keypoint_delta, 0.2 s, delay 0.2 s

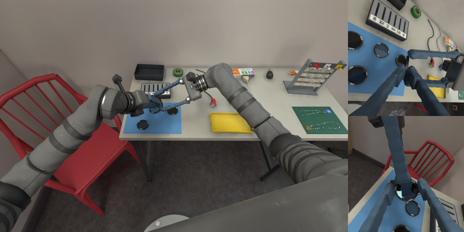R -53 513 474, -90 41 -14, -35 -48 80, 52. L -76 505 455, 44 67 60, 83 -56 2, 4. Camera 637, 0 79 61, 100 0 0

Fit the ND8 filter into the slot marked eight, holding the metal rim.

R503498501505510485493492514 L500500500496503500504498500
